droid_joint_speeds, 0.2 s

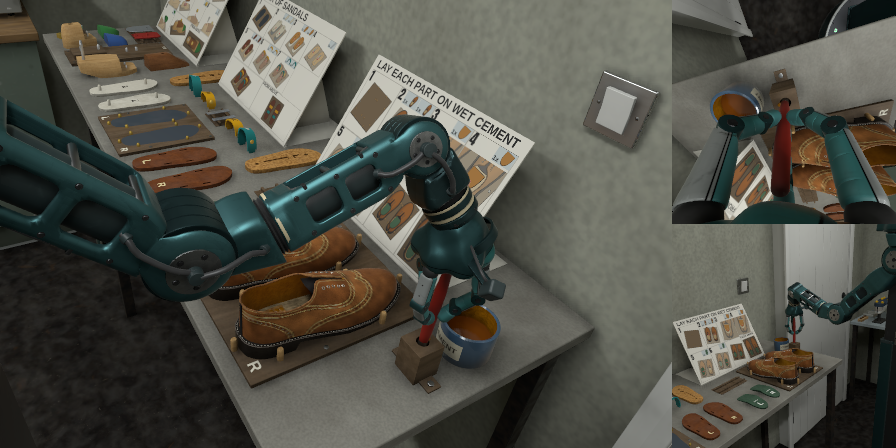R joints 91 40 73 -24 -81 -144, 29 -553 1023, 0 1 -100, 64 77 1, 9, tips 0 -13 151, 11 6 151, -12 7 151. Torso joints 790. Base. Camera -347 -168 1521, 70 -41 -59, -45 -89 9

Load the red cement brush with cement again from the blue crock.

[0.00, 0.00, -0.02, 0.00, 0.01, 0.01, 0.90, 0.000, 0.000, 0.000, 0.000, 0.000, 0.000, 0.000, 0.000, 0.000, 0.000, 0.000, 0.000, 0.00]
